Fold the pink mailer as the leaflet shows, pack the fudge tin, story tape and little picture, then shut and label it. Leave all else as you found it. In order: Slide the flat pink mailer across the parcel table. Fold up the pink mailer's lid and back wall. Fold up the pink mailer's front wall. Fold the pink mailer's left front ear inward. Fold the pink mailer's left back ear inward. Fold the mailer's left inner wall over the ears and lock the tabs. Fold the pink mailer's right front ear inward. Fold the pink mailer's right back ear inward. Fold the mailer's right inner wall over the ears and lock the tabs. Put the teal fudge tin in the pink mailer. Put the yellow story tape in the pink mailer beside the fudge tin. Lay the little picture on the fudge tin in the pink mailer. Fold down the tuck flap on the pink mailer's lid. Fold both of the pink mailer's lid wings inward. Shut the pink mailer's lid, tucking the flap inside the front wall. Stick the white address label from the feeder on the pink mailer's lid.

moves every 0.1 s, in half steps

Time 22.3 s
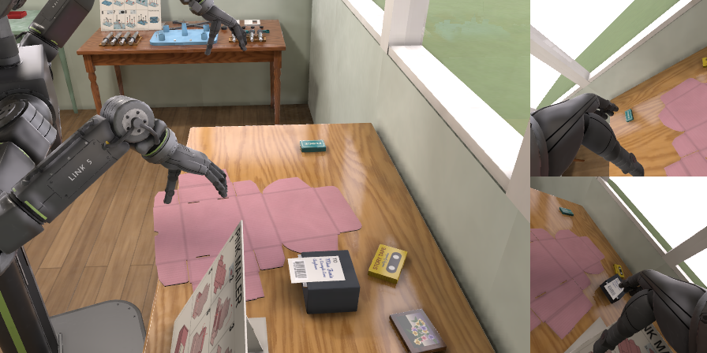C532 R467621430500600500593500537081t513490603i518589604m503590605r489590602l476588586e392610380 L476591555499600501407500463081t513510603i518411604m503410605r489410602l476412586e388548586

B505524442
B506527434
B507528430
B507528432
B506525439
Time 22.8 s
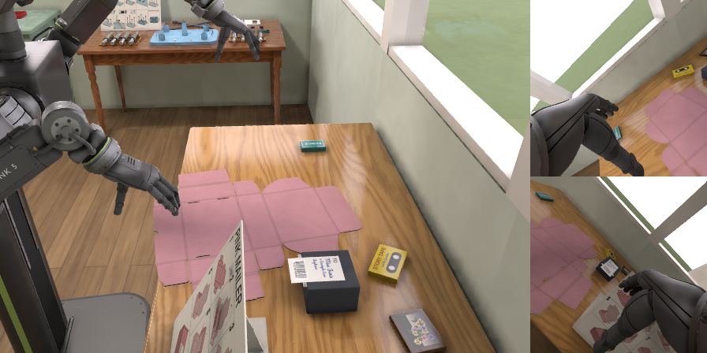C532 R447621418500600500599500514081t513490603i518589604m503590605r489590602l476588586e362610387 L484591538500600500401500486081t513510603i518411604m503410605r489410602l476412586e406548588

B504520451
B503514465
B501507482
hold
hold
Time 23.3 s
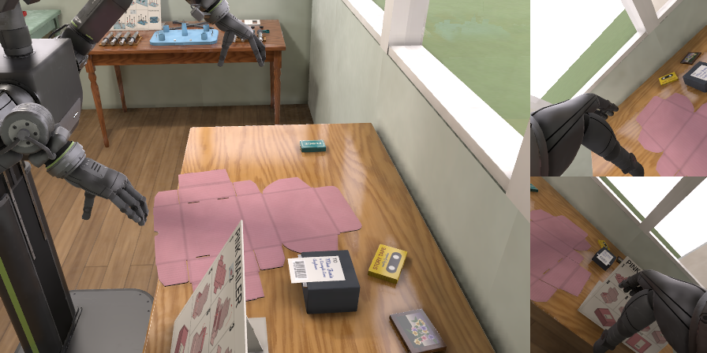C532 R436621414500600500600500503081t513490603i518589604m503590605r489590602l476588586e349610392 L486591529500600501400500497081t513510603i518411604m503410605r489410602l476412586e414548587

hold
hold
hold
hold
Li499500500m500508500r500503501
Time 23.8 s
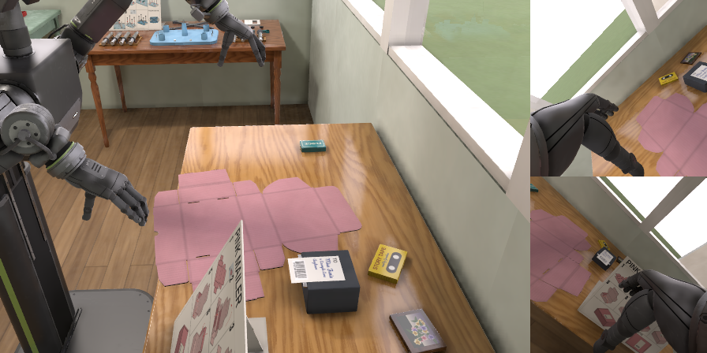C532 R436621414500600500600500504081t513490603i518589604m503590605r489590602l476588586e349610392 L486591529500600501400500497081t513510603i518411604m503410605r489410602l476412586e414548587

Li497500500m500529494r500520500l501510505
Li496500500m501547476r501549484l504536503
Li496500500m502543464r502552462l506553484
Lm502525466r502535457l505544462
hold
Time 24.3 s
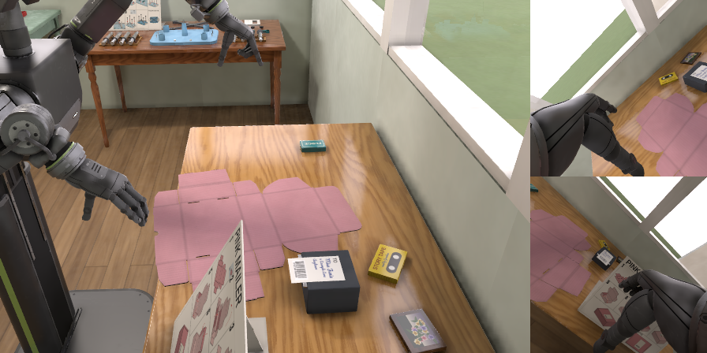C532 R436621414500600500600500504081t513490603i518589604m503590605r489590602l476588586e349610392 L486591529500600501400500497062t513510603i513412604m505462573r491466570l482465574e414548587

hold
Lm500500495
Lr500500498
Ri499500500m500492500r500497501 Lr500500498l500500498
Ri497500500m500471494r500480500l501490505
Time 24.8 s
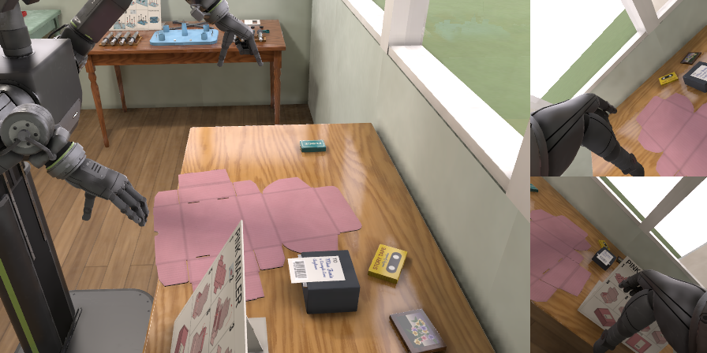C532 R436621414500600500600500504081t513490603i518589604m503588605r489590602l476588586e349610392 L486591529500600501400500497061t513511603i513412604m505463562r492467558l482468553e414548587

Ri496500500m501453476r501451484l504464503 Lr500500498
Ri496500500m502457464r502448462l506447484 Ll500500499
Rm502475466r502465456l505456462
Rr501489470l502480462 Lr500499499
Rl501497479 Ll500499499
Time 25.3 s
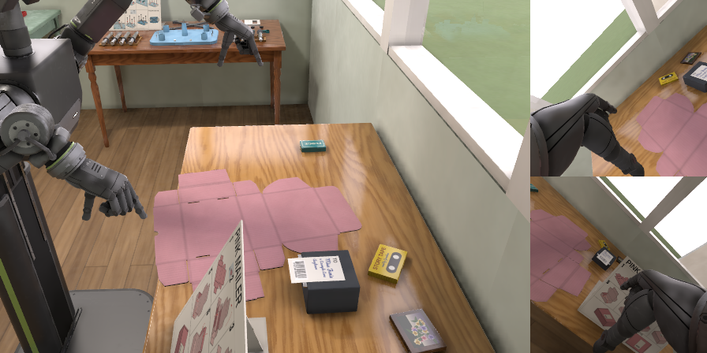C532 R436621414500600500600500504060t513489603i513588604m505537567r491533561l482532558e349610392 L486591529500600501400500497061t513511603i513412604m505463562r492467556l482468551e414548587

Rm500500495l500501493
R497506505501496498500t500503501i500496501r500501496l500500497 L495510502499504502500t500496501i500504501
R499530515503484493500t500508501i500491498e486526506 L488546503498516504500t500492501i500509498
R500556527506472487500t500511497i500488492e476548513 L480586504497528507500t500489497i500512492
R501574534508462484500t500511493i500490490e473558518 L475612506495536511500t500487491i500510490
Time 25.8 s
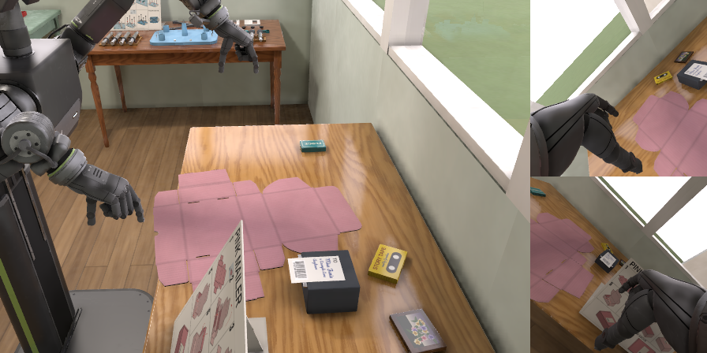C532 R436625415503600502599497511048t513497604i513577604m505537562r491534555l482533550e347613393 L485597529498600500400498504048t513503604i513423604m505463562r492466555l482467550e415550590

R502580537509458482500t500511487i500491487e472566522 L473622505494540513500t500488487i500509488
R502582537509458482500t500510489i500497494e475564524 L471624504492540512500t500490489i500503494
R502582537511458481500t500505494i500497496e481568526 L467622504493540510500t500496494i500503496
R504580538510458483500t500504497i500498499e488564525 L463620507493540510500t500498499i500499500
R504580538510458483500t500502500i501495498 L458618509492538507500t500494500i501508497m500500499r500500499l501500499
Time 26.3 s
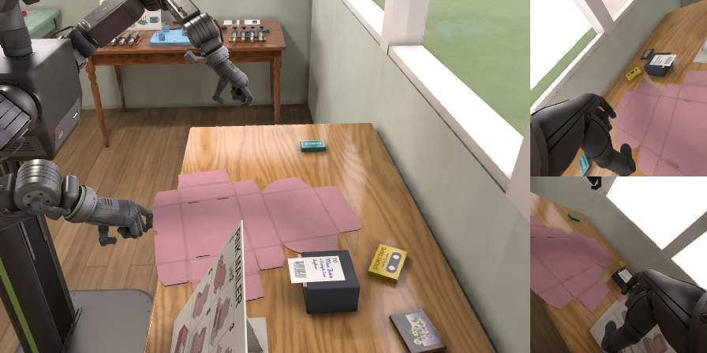C532 R438642423513599511591483539031t513510592i513569592m505537562r491534555l482533550e342626398 L479623529489599498406491532031t513490591i513431592m505463562r492466555l482467550e420562600

R506578538508456484500t500498500i500501499 L453616511491536505500t500499499i500502499m500501500r500500501l501500500
R509578537507456486500t500501499i500501500 L445614513488534501500t500494499i501506498m500500499r500500499l500500499e507558546
R511576537503456488500i500501501 L437610516487532498500t500502499i500497500m500500501r500500501l500500501e501554545
R514576536503456490500 L431606518487530496500
R517572535500454491500i500499500 L426602520487530494500i499497501
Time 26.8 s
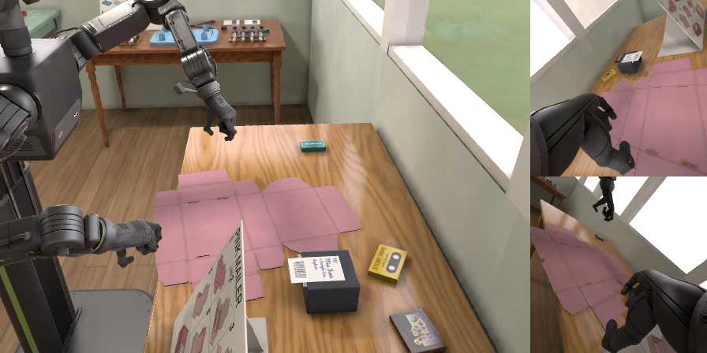C532 R440659431517596521572473564028t513511591i513568592m505537562r491534555l482533550e345632399 L468647532488599493417493555027t513487591i514433591m505463562r492466555l482467550e422574610

R518570536498454495500 L423600523488530492500
R521564535495454496500 L419598525490528489500
R523560535494454499500 L415594528493526488500
R524556534491454500500 L411588533494524486500
R525554532490456502500 L407584535494524484500
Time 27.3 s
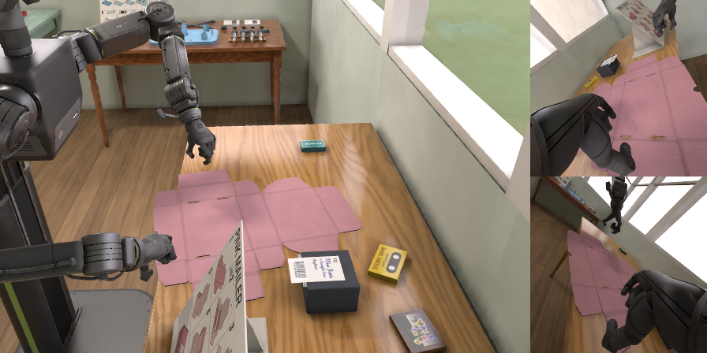C532 R445673438512597523546474585028t513511590i513567591m505537562r491534555l482533550e359631396 L451668536494599489429503571029t513489591i513432592m505463563r492466556l482467551e418591622

R527552531488456503500e590502501 L404580538496524480500
R528552529488456503500e589518514 L401576539499522479500
R528550529488456503500e587534526 L400574541500522478500
R525546530488460503500e578538531 L409566536501520480500
R518530522490472502500e553526523 L439546526500514487500
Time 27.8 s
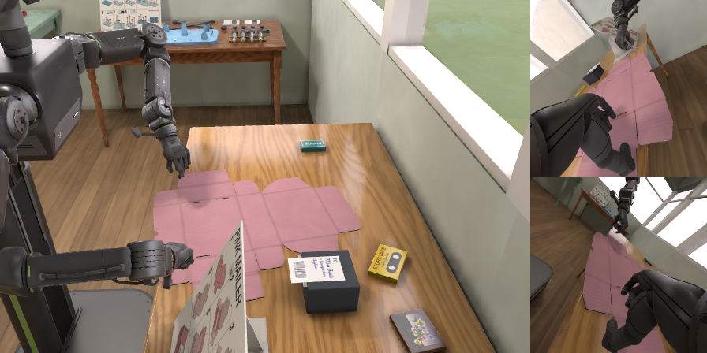C532 R451684444503598518517482597028t513511590i513567591m505537562r491534555l482533550e377636399 L432684544506599487443514581029t513489591i513432592m505463563r492466556l482467551e404610635

L467522513
hold
hold
hold
R497498501
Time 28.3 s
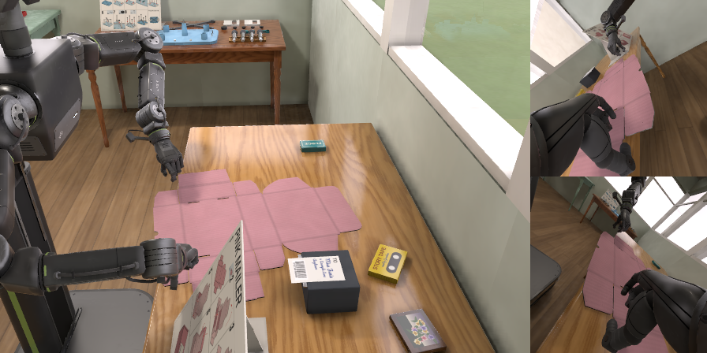C532 R452686445502599515511485598028t513511590i513567591m505537562r491534555l482533550e380637401 L428687546508599487446516583029t513489591i513432592m505463563r492466556l482467551e400612637

hold
hold
R495496502
hold
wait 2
R495516511 L502516487
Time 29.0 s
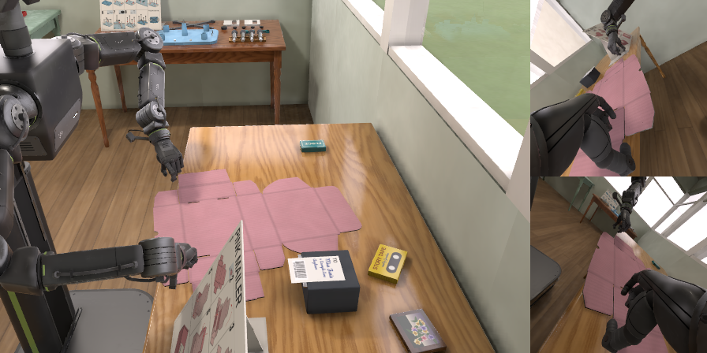C532 R452686445502599515511485598028t513511590i513567591m505537562r491534555l482533550e380637400 L428686546508599487446516583029t513489591i513432592m505463563r492466556l482467551e400612637

R492534521 L503532475
R491544524 L504542469501500498500
R491542522 L503542470
R494536517 L501536480
R495528511 L499528488
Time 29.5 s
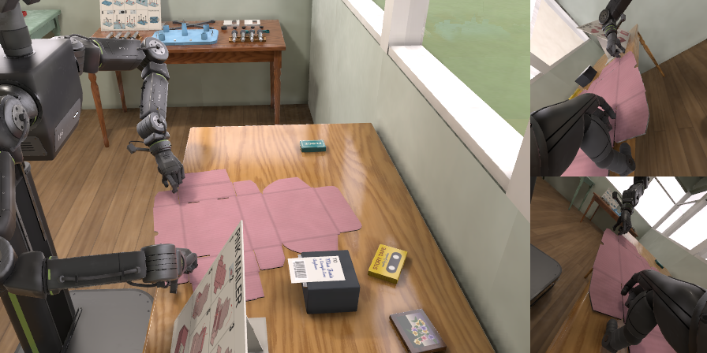C532 R451694449502599515511485598028t513511590i513567591m505537562r491534555l482533550e380641403 L429694541509599487446515583029t513489591i513432592m505463563r492466556l482467551e405620632

R497518507 L500518496
hold
R496508503502500501500t500499500
hold
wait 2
R497506507 L500500496
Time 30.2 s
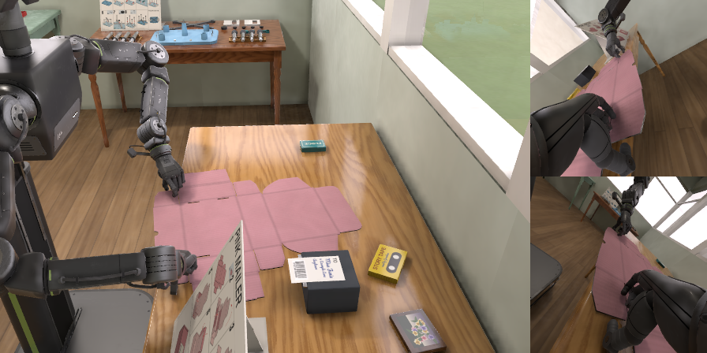C532 R450695450502599515511485598028t512511590i513567591m505537562r491534555l482533550e380641403 L429696540509599487446516583028t513489591i513433591m505463563r492466556l482467551e405622631

R497504512 L501500489
R494502517 L502498486
R493502519 L503498484i500499500
R495500515
R492500512t502499501 L499498497e507496495
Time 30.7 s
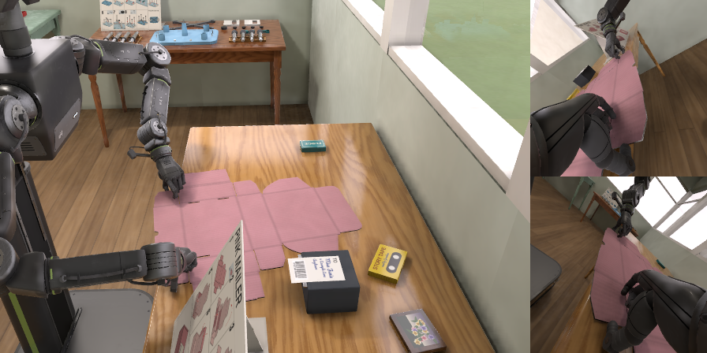C532 R450695452502599515511485598029t512510591i513567591m505537562r491534555l482533550e379642403 L430696538509599487446516583029t513489591i513433591m505463563r492466556l482467551e407623629

R480502519502504501500 L491498514500502500500e495490506
R465502532502506501500t503501500 L483498530500506500500e482482520
R451502543502508501500t504502500 L477500542500508500500e470478530
R443502548503510499500 L474500545500510500500
R443502548503510499500t504503499 L475500548500510500500t501498499
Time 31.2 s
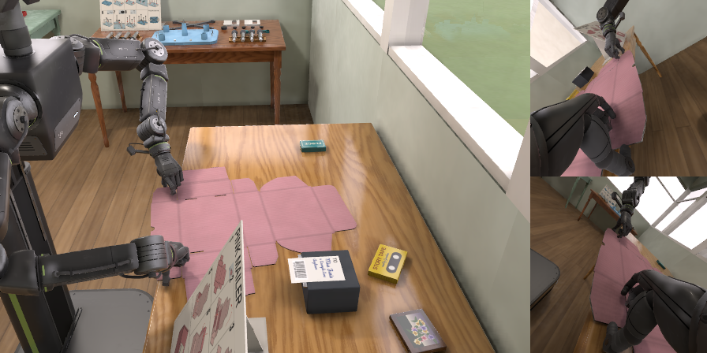C532 R444695458502599515515485598030t512509591i513567591m505537562r491534555l482533550e375640401 L427696543509599487449516585030t512490591i513432591m505463563r492466556l482467551e403619633

R443502548502510501500 L475500548500510500500
R445502549502510501500 L475498548500508500500
R445502549502510501500t504503499 L476498546500508500500t502498499
R445502549502510501500 L474498545500510500500
R445502549502510501500t503503499 L476498546500510500500t502497499
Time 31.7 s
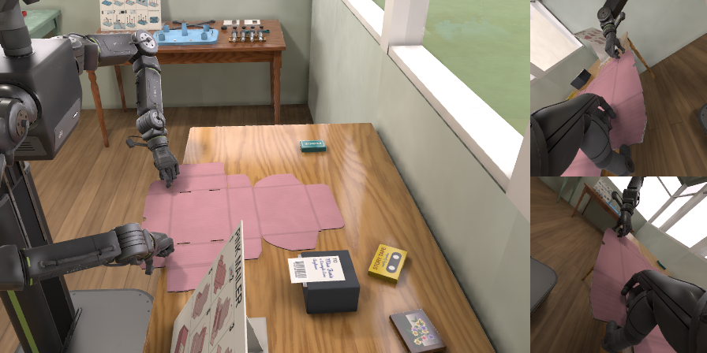C532 R433695467504599515522485596029t513510591i513567591m505537562r491534555l482533550e369637399 L422696554508599486455516588030t512490591i513432591m505463563r492466556l482467551e394614640

R444500551502510501500t503504499 L476500544499510502500t503497499
R444500551502510501500t502504499 L476500544499508502500
R444498551502510501500 L475500543499508502500
R448496548502510501500 L476498542500508500500
R463496535t502505498 L483498527500506500500
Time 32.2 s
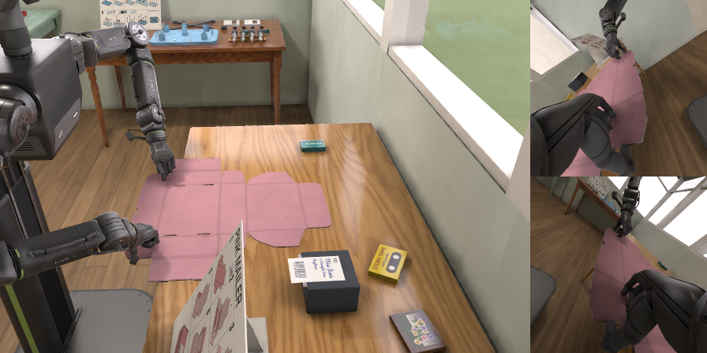C532 R423695476504599514528485595030t513510592i513567591m505537562r491534555l482533550e364636398 L418696564507599486461516591030t513489591i513432591m505463563r492466556l482467551e387608644

Rt502505497 L489498513
hold
R497498507t501505497
Lt503497499
hold
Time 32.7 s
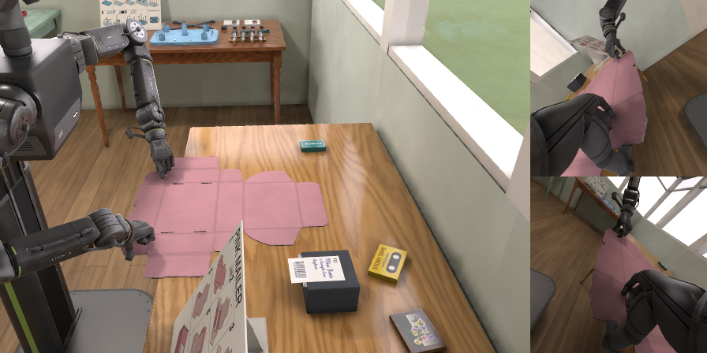C532 R420695478504599515529485594029t513511591i513567591m505537562r491534555l482533550e364636398 L417696566507599486462516591030t513490591i513432591m505463563r492466556l482467551e386606644

R497496501t502500501i499506504 L497496501
R498492495t504494508i499511510 L497488510i500501500
R500488487t504487513i500516513 L500482518502500501500t502496498
R501484485t502484511i500513509 L506474525
R505474498t499486505i501508503 L517460528t499501500
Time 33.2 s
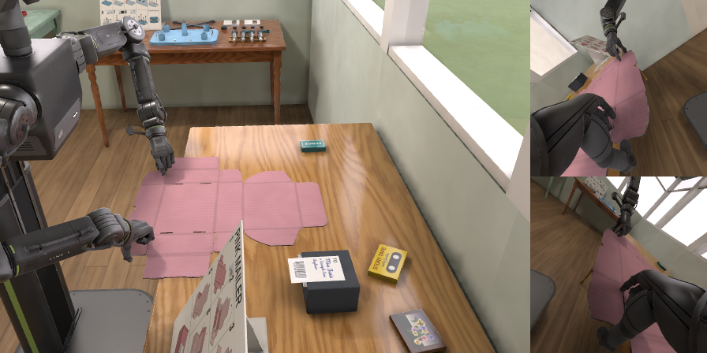C532 R420694476504599515530484594049t516499603i512585605m505537562r491534555l482533550e364633397 L417694568507599486462515591025t515486589i513433591m505463563r492466556l482467551e383605645

R511464519t497491500i500504499 L530442526t498503501e442492514
R516454536t497495499 L542424524497502501500e436498513
R520444552i500502499 L550408526i500499500e439500511
R521440557 L553402528e453496506
R517454544 L539428521e471496504
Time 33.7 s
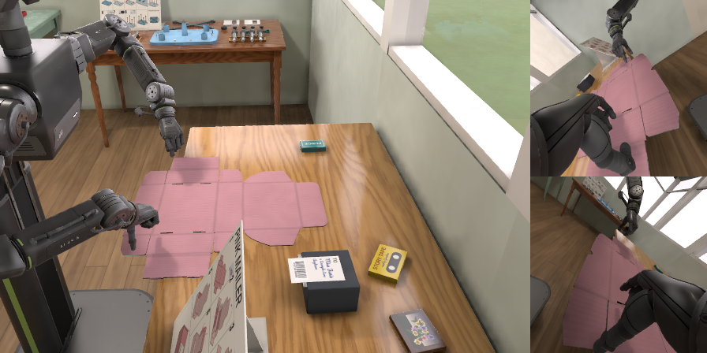C532 R424684484504599515530485594059t513490603i512586605m505537562r491534555l482533550e368639400 L426679574506599486462515591029t513489590i513432591m505463563r492466556l482467551e371604648

R508474524 L522460510
hold
R497496501501500498500 L500496500
hold
R498500499
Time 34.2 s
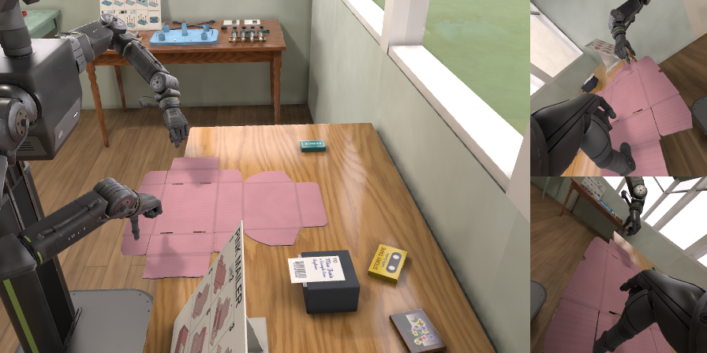C532 R425681487504599515530484594059t513490603i513585605m505537562r491534555l482533550e370641402 L429674575506599486462516591029t513489590i513432591m505463563r492466556l482467551e369604648

hold
hold
hold
R499502497
hold
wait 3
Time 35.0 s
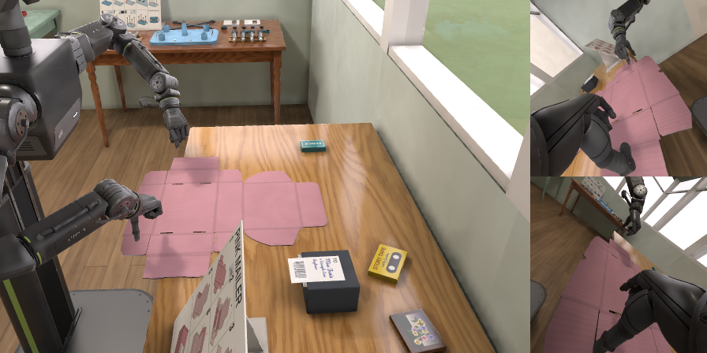C532 R425682486505599515530484594059t513490603i513585605m505537562r491534555l482533550e370641402 L429674575506599486462516591029t513489590i513432591m505463563r492466556l482467551e369604648

hold
Lt502499501i500498501
Lt521488504i500487504m500499512r500500502
Lt539471498i502470504m498479536r499496523l500501509
Lt543454487i505456493m498436539r496465544l494486531
Lt526444474i507465490m499411511r494421530l487452534
Lt498447471i507478487m501426488r494416504l482433513
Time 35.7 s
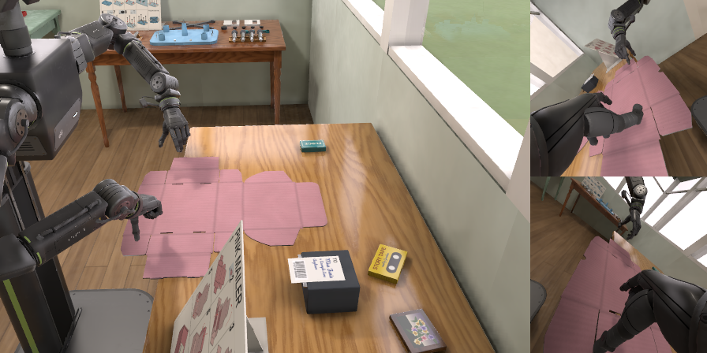C532 R425682486505599515530484594059t513490603i513585605m505537562r491534555l482533550e370641402 L429674575506599486462516591036t561448583i517390590m503409606r488437600l478456581e369604648

Lt488466480i506490492l488443492
Lt488484491l494471485
Lt491496500r500494494l501490492
Lt495498500l501496497
Lt510508502m500510509r502509508l504505506
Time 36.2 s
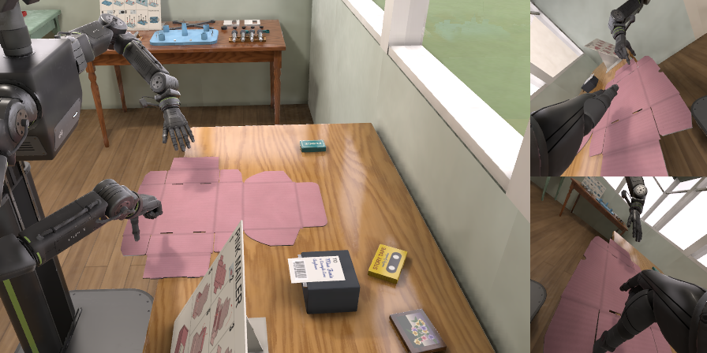C532 R425682486505599515530484594059t513490603i513585605m505537562r491534555l482533550e370641402 L429674575506599486462516591026t548414563i523380582m504372586r485378582l466397572e369604648

Lt506511505m499517514r503516514l505505506
Lt509512505m499518514r503516513l503507508
Lt509512503m499519511r502518511l500514510
Lt505509498m499520509r500519509l494516510
Lt490501495m498521507r496520508l493517508
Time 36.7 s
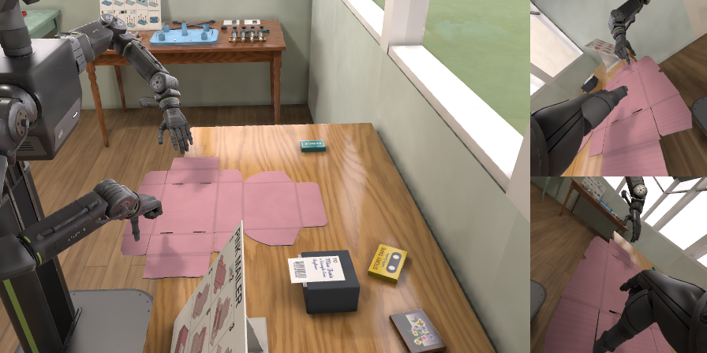C532 R425682486505599515530484594059t513490603i513585605m505537562r491534555l482533550e370641402 L429674575506599486462516591028t560428568i523380582m503397604r488403600l468412585e369604648

Lt484499496m499521505r497520505l495518506
Lt485499499m501521503r499521503l500517505
Lt491501502m502521501r502520501l503517503
Lt495501503m502521499r503520499l505516501
Lt496501503m501520497r503520497l505516500
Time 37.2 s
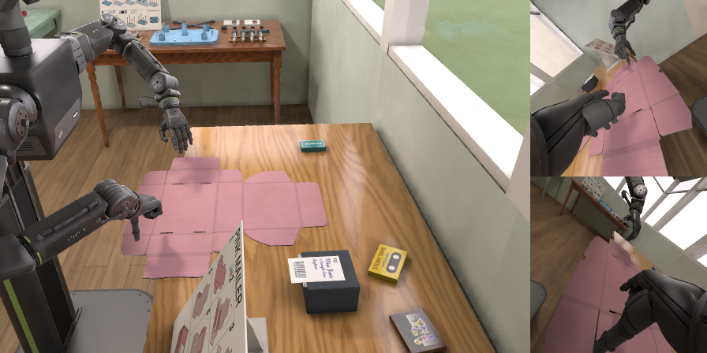C532 R425682486505599515530484594059t513490603i513585605m505537562r491534555l482533550e370641402 L429674575506599486462516591011t542428566i523380582m503430609r487434605l467438592e369604648

Lm500520495r502519496l506516498
Lm500519493r502518494l506515497
Lt498500501m500518492r502517492l507514495
Lt498500502m501517490r503516491l506513494
Lm501515489r502515489l505511493
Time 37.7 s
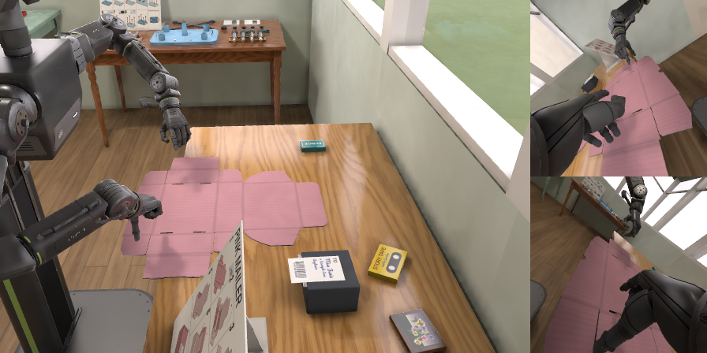C532 R425682486505599515530484594059t513490603i513585605m505537562r491534555l482533550e370641402 L429674575506599486462516591000t538429569i523380582m503460599r490462596l476461588e369604648

Lm501514488r503514488l504511492
Lm501512486r503512487l503511490
Lt501500499m500510487r501510487l503510490
Lt502500498m500506489r500506489l502507491
Lt501501499m500502491r500503491l501504493
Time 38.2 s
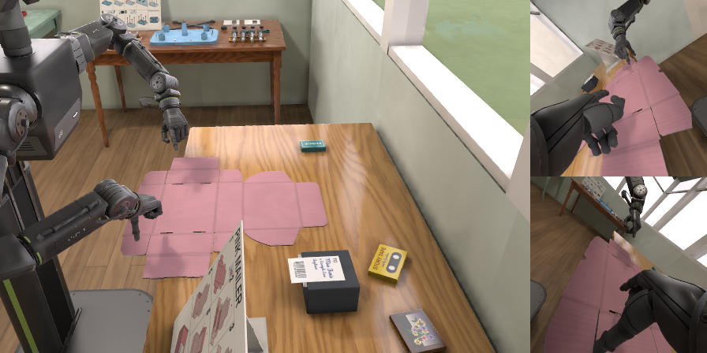C532 R425682486505599515530484594059t513490603i513585605m505537562r491534555l482533550e370641402 L429674575506599486462516591000t538428569i523380582m505478580r493480577l481477573e369604648

Lt494502503m500500493r500501493l501501494
Lt489502505m500499494r500500494l500501495
Lt488501504m500499494r500499494l500500495
Lt490500502m500499494r500499495l500500495
Lt493500500m500498494r500498495l500499495
